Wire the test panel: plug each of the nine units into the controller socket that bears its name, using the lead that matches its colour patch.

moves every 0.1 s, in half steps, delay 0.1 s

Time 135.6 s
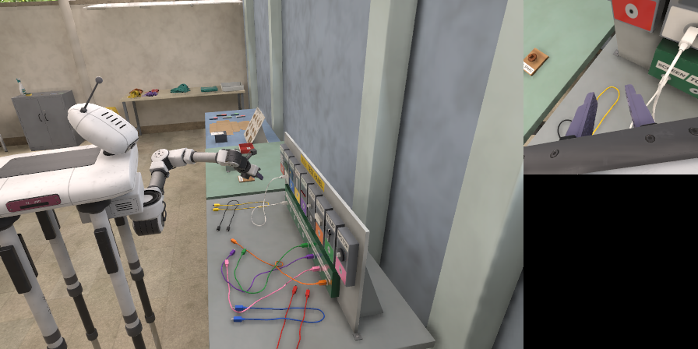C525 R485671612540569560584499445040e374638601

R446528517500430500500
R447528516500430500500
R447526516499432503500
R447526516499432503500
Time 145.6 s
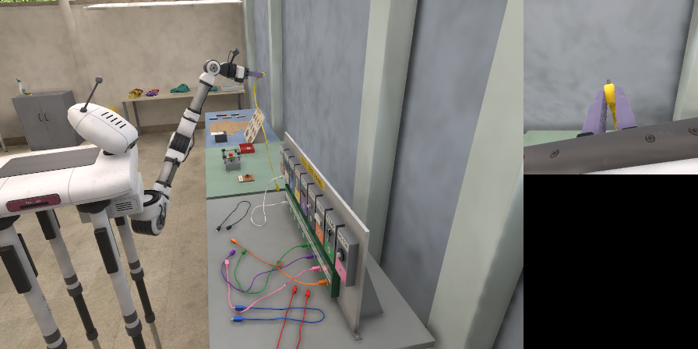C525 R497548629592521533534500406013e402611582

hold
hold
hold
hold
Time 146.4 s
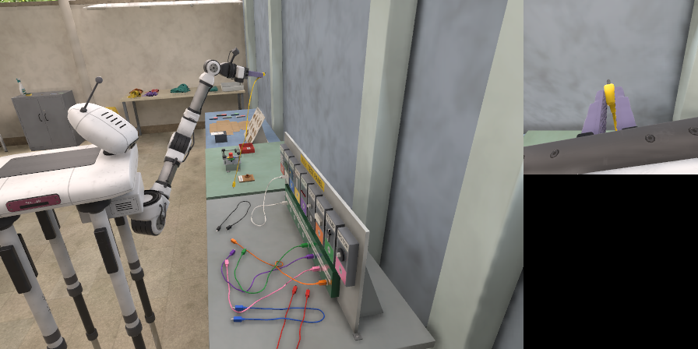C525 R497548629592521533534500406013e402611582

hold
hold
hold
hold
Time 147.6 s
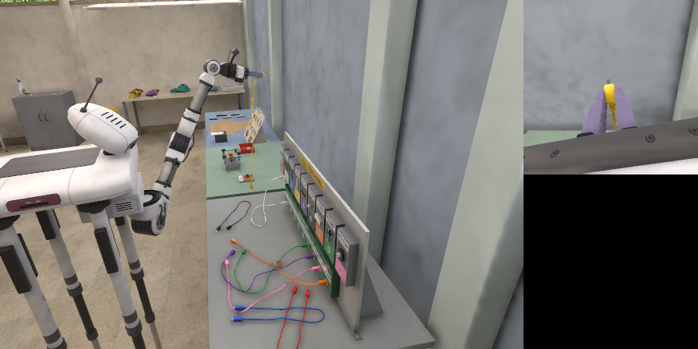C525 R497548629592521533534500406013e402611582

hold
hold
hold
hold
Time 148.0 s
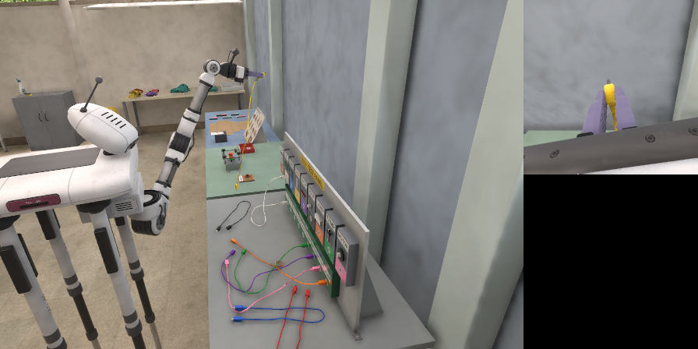C525 R497548629592521533534500406013e402611582

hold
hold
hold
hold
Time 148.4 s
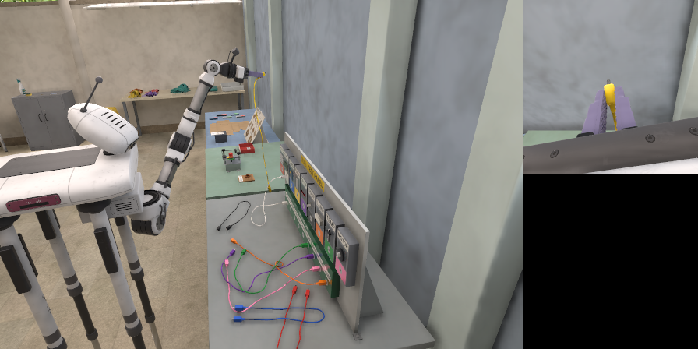C525 R497548629592521533534500406013e402611582

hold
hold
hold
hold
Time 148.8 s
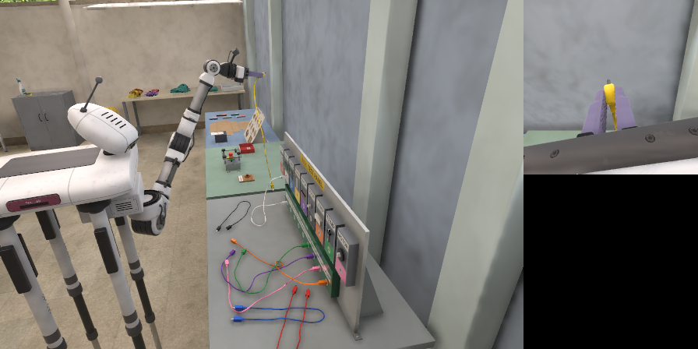C525 R497548629592521533534500406013e402611582

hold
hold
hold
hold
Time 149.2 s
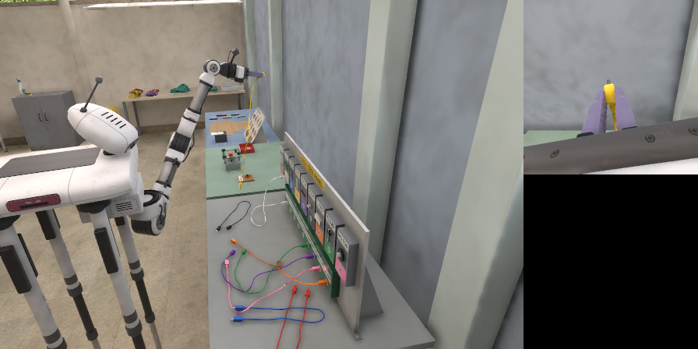C525 R497548629592521533534500406013e402611582

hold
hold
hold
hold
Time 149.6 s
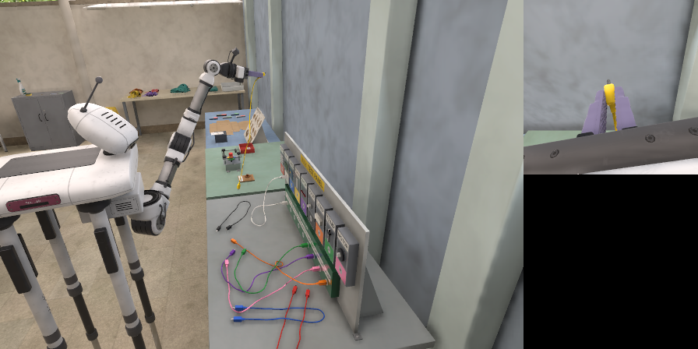C525 R497548629592521533534500406013e402611582

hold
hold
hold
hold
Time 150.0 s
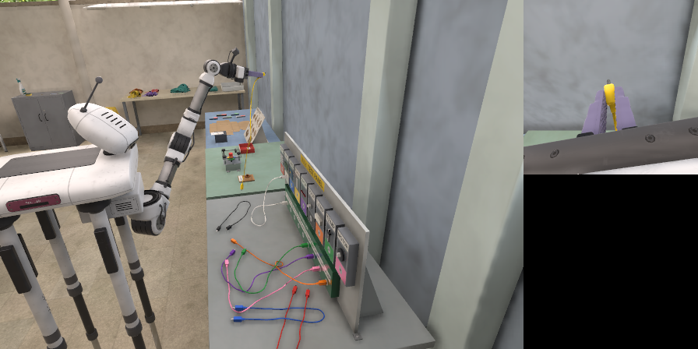C525 R497548629592521533534500406013e402611582

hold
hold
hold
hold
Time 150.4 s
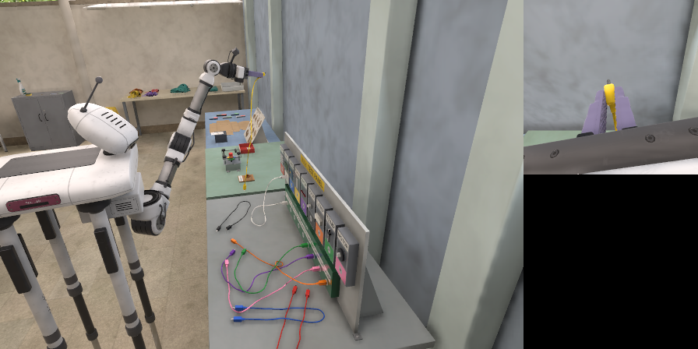C525 R497548629592521533534500406013e402611582

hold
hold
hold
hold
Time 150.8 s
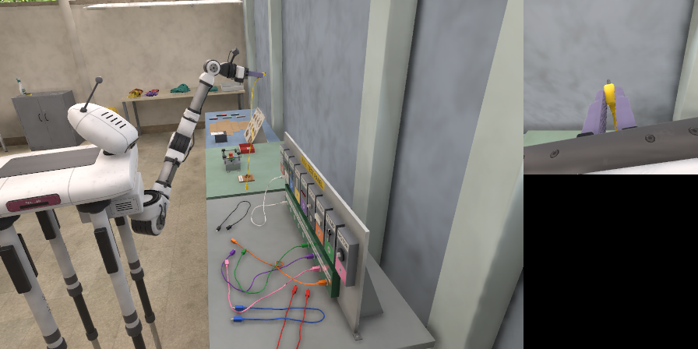C525 R497548629592521533534500406013e402611582

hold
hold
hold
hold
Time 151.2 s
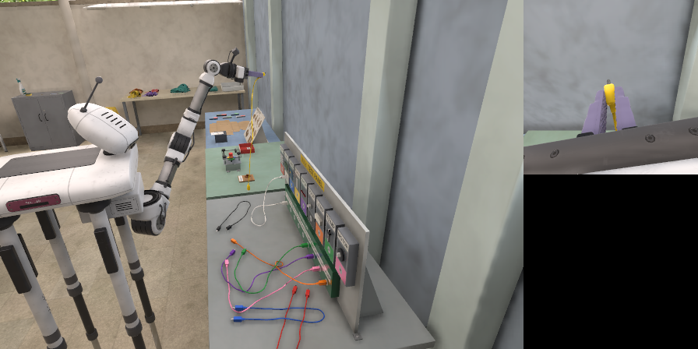C525 R497548629592521533534500406013e402611582

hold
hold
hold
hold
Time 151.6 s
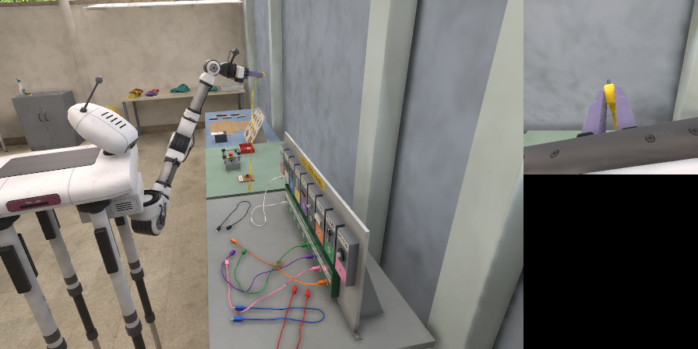C525 R497548629592521533534500406013e402611582

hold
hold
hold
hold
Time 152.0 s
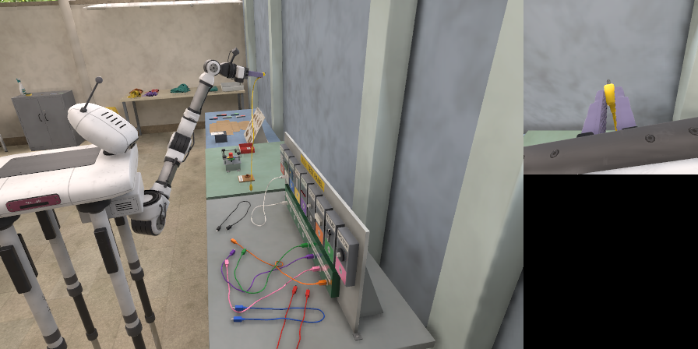C525 R497548629592521533534500406013e402611582

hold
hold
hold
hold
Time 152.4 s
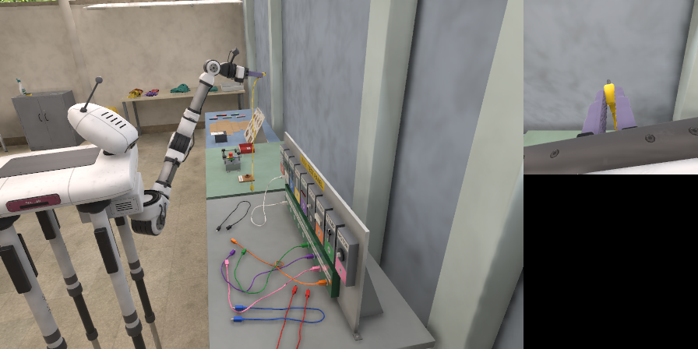C525 R497548629592521533534500406013e402611582

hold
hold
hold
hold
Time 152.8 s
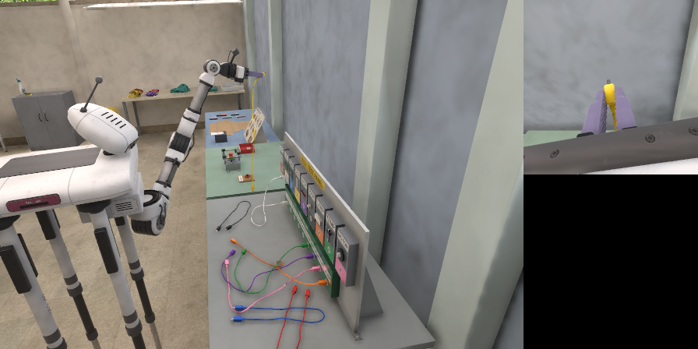C525 R497548629592521533534500406013e402611582

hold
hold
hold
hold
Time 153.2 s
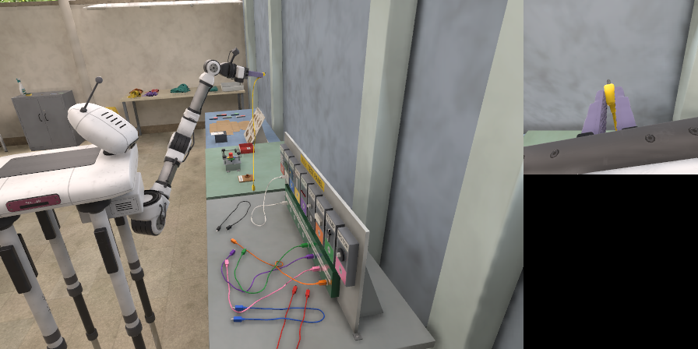C525 R497548629592521533534500406013e402611582

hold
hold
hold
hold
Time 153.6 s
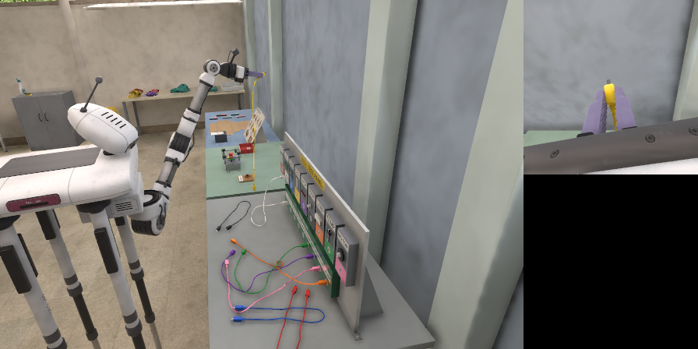C525 R497548629592521533534500406013e402611582

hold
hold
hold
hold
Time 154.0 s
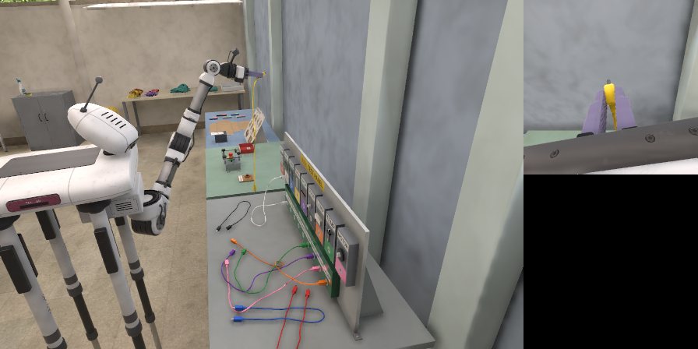C525 R497548629592521533534500406013e402611582

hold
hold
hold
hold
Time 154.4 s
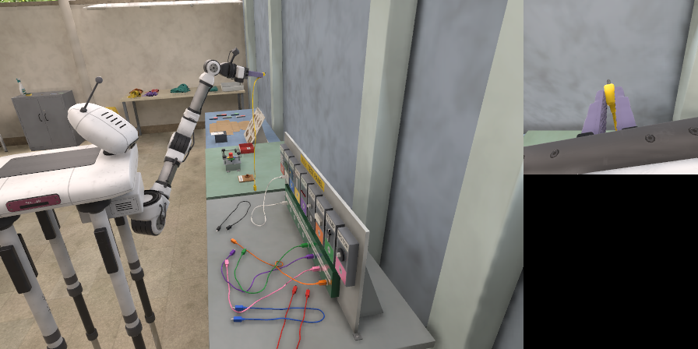C525 R497548629592521533534500406013e402611582

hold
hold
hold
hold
R477500503500502500500
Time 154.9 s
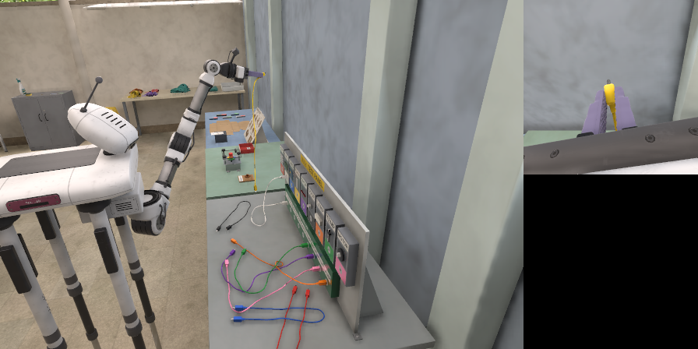C525 R497548629592521533534500406013e402611582

R454500503500506500500
R436500506500508500500e464520526
R432500504500508500500
R432502504500508500500
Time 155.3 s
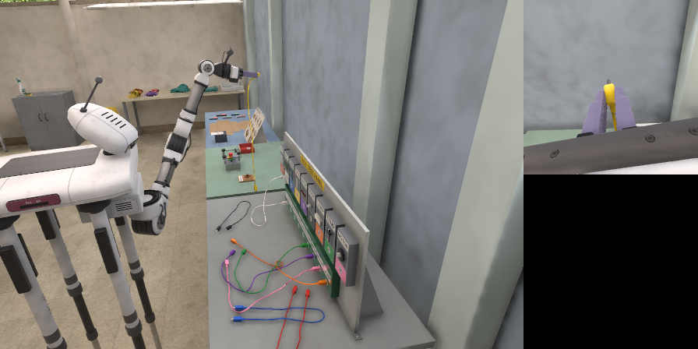C525 R489548630593521530531500405013e397614586

R432504504500508500500
R432510504500508500500
R432516504500508500500
R437524504500508500500
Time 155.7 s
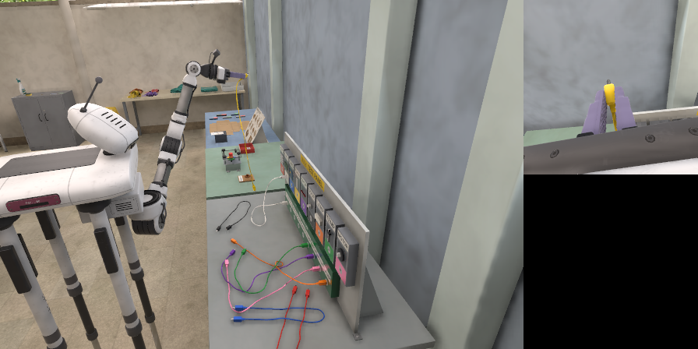C525 R475549630595521525526500403013e388618591

R439532505500508500500
R447542503500506500500
R453552504498506501500
R461558502498506501500
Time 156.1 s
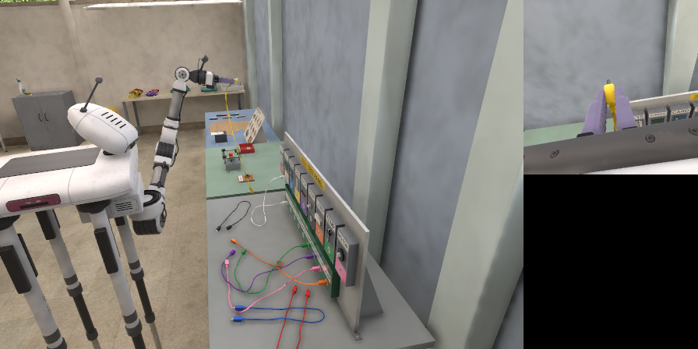C525 R462555631596520521521500402013e378626596

R468562503e475566526
R476568501499504503500
R487574505499504507500
R513578507497504520500
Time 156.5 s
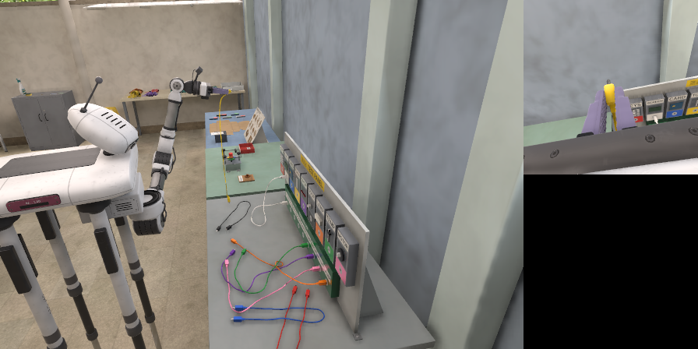C525 R456566631596521518518500402013e372640602

R543580509495502530500
R565582509494500537500
R570580509494500539500
R568580501494500541500
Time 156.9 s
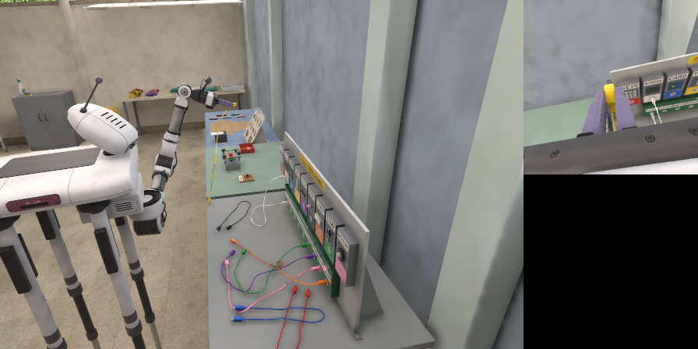C525 R462584633591538515517500401013e374643603

R565582491495500539500
R559584478494500537500
R550584467494500537500e543498496
R542584455495500534500e538506498
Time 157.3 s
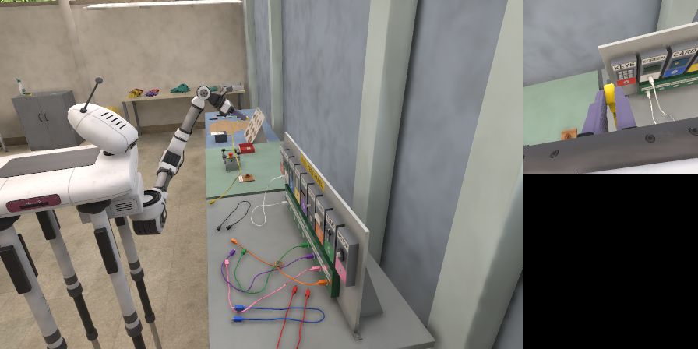C525 R475601632577562513516500401013e383638601

R535582446496500531500e532512501
R529580440495500530500e521512501
R525578435496500527500e504500500
R521578433496500522500e498502501
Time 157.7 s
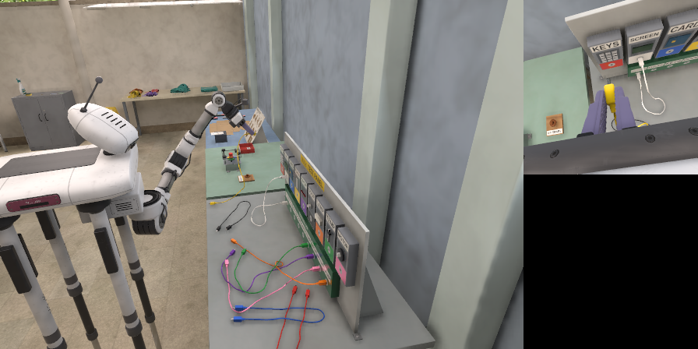C525 R483618622561578511517500401013e389640601

R520576431496500518500
R520576431497500515500e502512504
R521574433498502513500e496504502
R519572432e496512505
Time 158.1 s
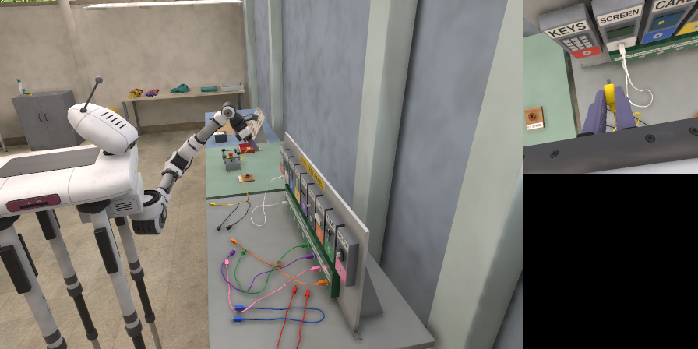C525 R488634608550586509517500401013e389642602

R519574432499500503500
R519580436499500498500
R519584441500500496500
R514590450500500491500
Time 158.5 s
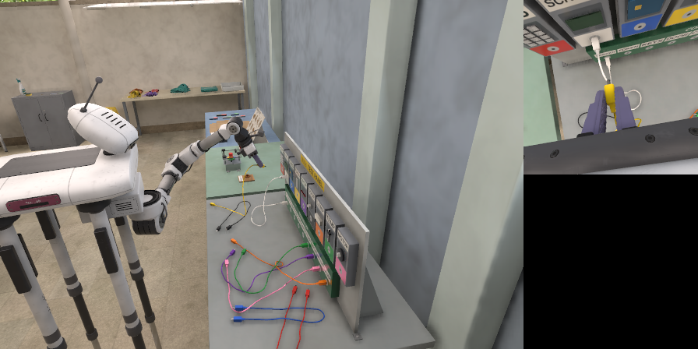C525 R492650594547588508517501401013e389646603

R514596459501500488500
R512602471501500484500
R511604478501500481500
R511606487503500480500
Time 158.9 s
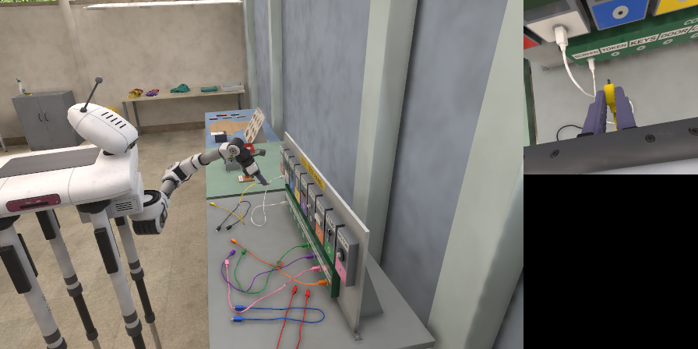C525 R495669585554584509517500401013e385659606

R513604491505500479500
R522598495503500480500
R535588498502500483500
R549574504502500490500
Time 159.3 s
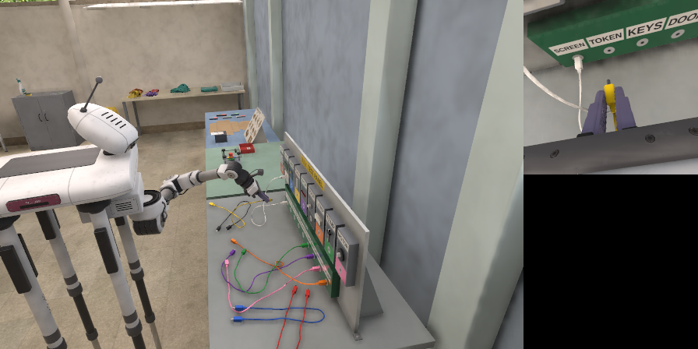C525 R498690583565575511517500401013e379676606

R557558506501500493500
R556540507
R547524507501500497500
R527512504
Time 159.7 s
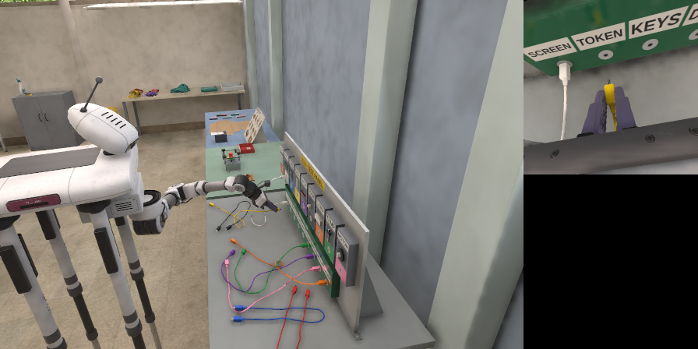C525 R509703584570571511517499401013e385685605

hold
hold
hold
hold
R515498503500502500500
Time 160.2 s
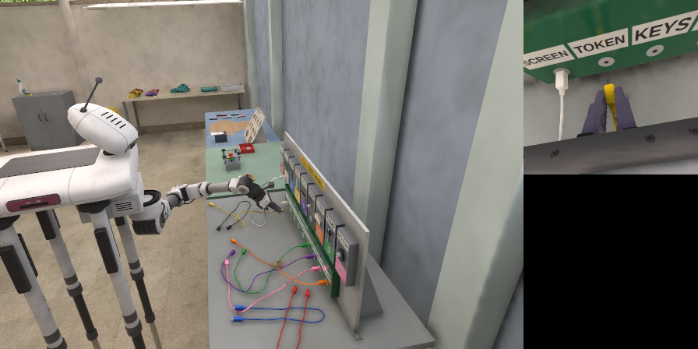C525 R512705585570571512517500401013e387685604

R528498506
R532500506
R527500504
R527498504
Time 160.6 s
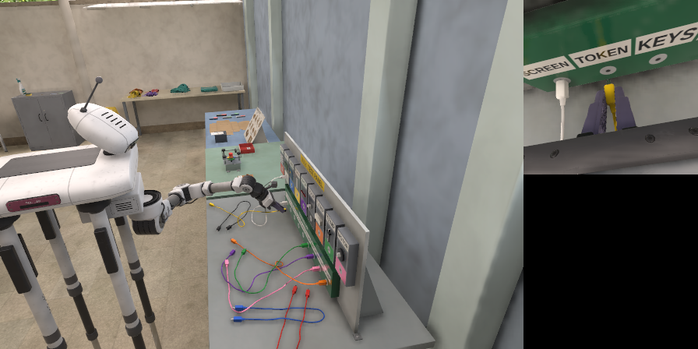C525 R517704586570571511516500401013e391685604

R527498504
R528500506
R529502508
R526502507
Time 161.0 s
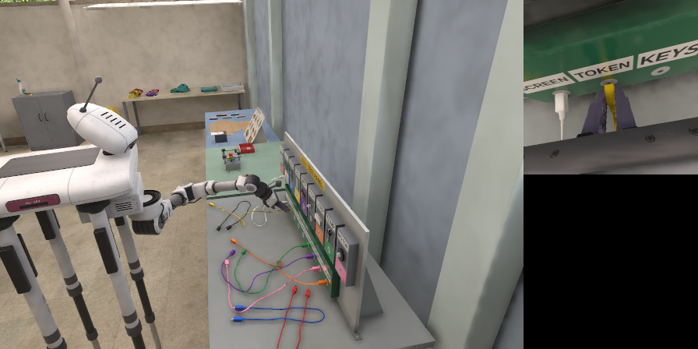C525 R521704586569571510515500401013e395684603

hold
hold
R507500505
R498500501
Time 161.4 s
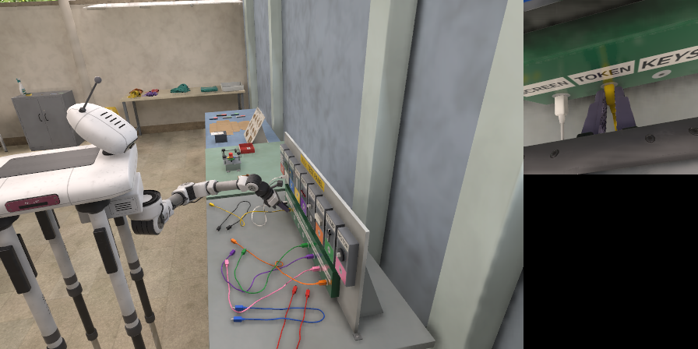C525 R522704586568572510516499401013e397683603

R496500502
R497500499501500497500
hold
hold
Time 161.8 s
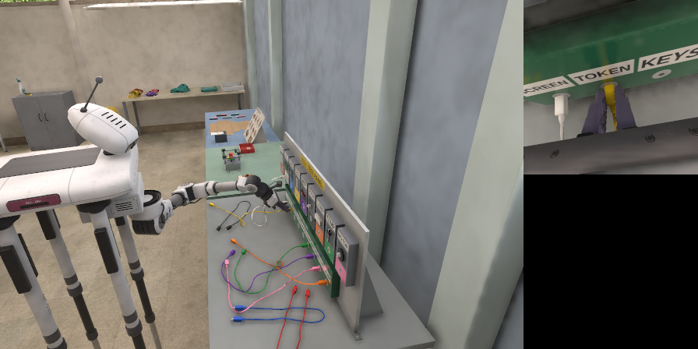C525 R522704586570570511516500401013e396684603

R498500501500500500517
hold
hold
hold
hold
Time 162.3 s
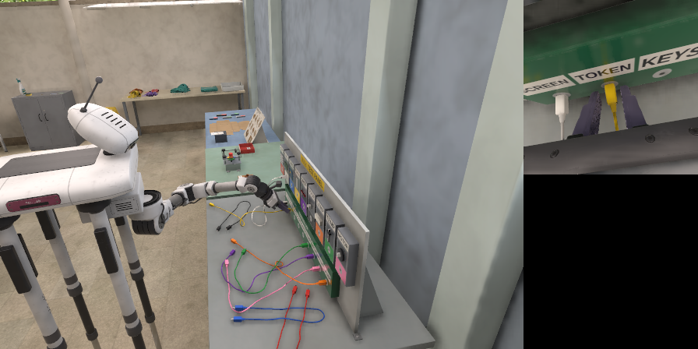C525 R521704586570570511516500401030e395684603

hold
R490490498500502500500
R475474495500506500500
R449462493500510500506
R420458490501512502500
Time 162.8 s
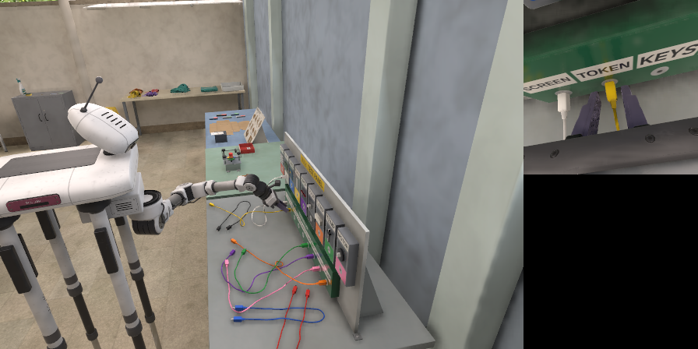C525 R519702586570570510514500401030e393683604

R401466488499524503511
R399484487499544503500e403520501
R408496487499560503500e411534494
R421502487499566503500
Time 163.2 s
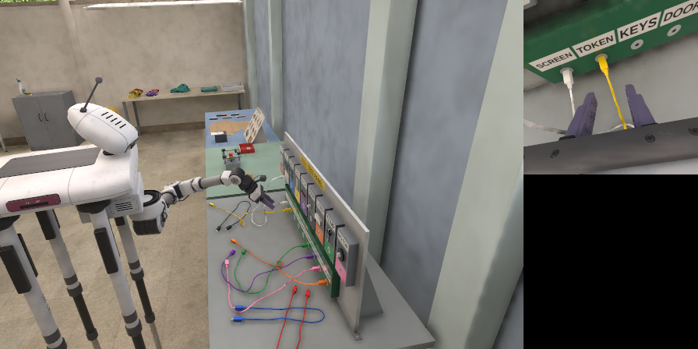C525 R501695583570571498496500400041e377683605

R431502489499568503500
R435502491499568503500
R437502492501568502500
R439502491501568502500
